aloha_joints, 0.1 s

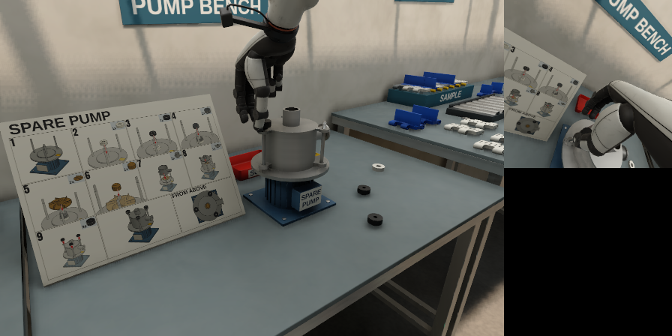R joints -23 21 99 -57 50 66, 684 167 229, 0 -1 -100, 88 -47 0, 49, tips 28 31 177, 34 101 178, 9 101 178, -14 57 94, -30 56 85. Torso joints 542. Base. Camera 215 708 426, 61 -68 -41, -75 -66 -1
[-0.401, 0.375, 1.732, -0.991, 0.874, 1.154, 0.36, 0.028, 0.031, 0.177, 0.034, 0.101, 0.178, 0.009, 0.101, 0.178, -0.014, 0.057, 0.094, -0.030, 0.056, 0.085, 0.542, 0.000, 0.000, 0.000]

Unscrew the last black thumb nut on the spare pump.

[-0.411, 0.334, 1.793, -1.001, 0.865, 1.180, 0.37, 0.021, 0.029, 0.177, 0.034, 0.101, 0.178, 0.009, 0.101, 0.178, -0.014, 0.057, 0.094, -0.030, 0.056, 0.085, 0.542, 0.000, 0.000, 0.000]
